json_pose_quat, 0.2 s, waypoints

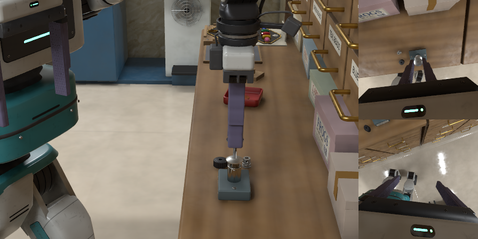R 309 -208 1063, 0 0 -100, 0 -100 0, 128. L 547 16 966, 0 0 -100, 44 -90 0, 29. Camera 923 -834 1400, -45 80 -40, 87 49 -1
{"right": {"position": [0.309, -0.208, 1.063], "rotation": [0.001, -1.000, 0.000, 0.000], "gripper": 0.128}, "left": {"position": [0.547, 0.016, 0.966], "rotation": [0.000, 0.975, 0.223, -0.001], "gripper": 0.029}}

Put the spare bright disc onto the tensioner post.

{"left": {"position": [0.547, 0.016, 0.954], "gripper": 0.000}}
